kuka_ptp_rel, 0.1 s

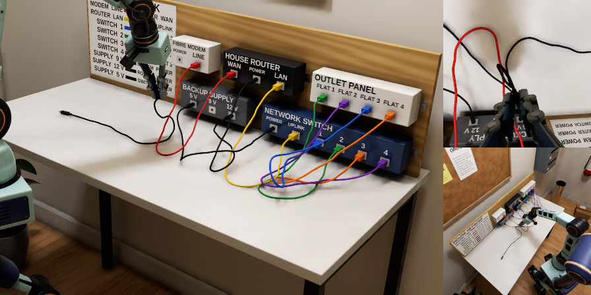R joints -9 6 -6 117 27 39 -54, 509 102 948, 34 29 -89, -63 77 0, 10. Torso joints 228. Base. Camera -233 -1287 1492, 52 75 -41, 83 -55 4

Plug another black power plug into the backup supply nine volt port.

PTP_REL {A1 -0.26, A2 1.66, A3 -0.40, A4 -0.36, A5 -0.36, A6 -2.28, A7 3.40}
GRIP(0.0)
